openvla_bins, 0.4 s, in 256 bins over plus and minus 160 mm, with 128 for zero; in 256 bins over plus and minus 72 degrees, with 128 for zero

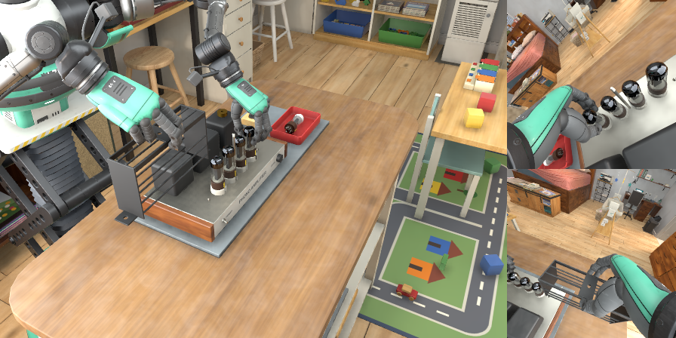R -161 -61 789, 19 55 82, 87 29 -39, 50, tips 14 14 124, 24 79 125, 6 79 125, -10 43 56, -22 42 51. L -9 -79 1119, 0 79 61, -86 -31 40, 24, tips 16 -25 125, 24 -63 126, 7 -66 125, -11 -43 56, -22 -42 51. Base. Camera 738, 0 -80 -60

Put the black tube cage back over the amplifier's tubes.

128 128 128 128 128 128 94 128 128 128 128 128 128 128 128 128 128 128 128 128 128 128 128 117 119 128 129 129 108 128 135 127 128 118 127 128 121 128 128 129 130 128 129 130 128 128 128
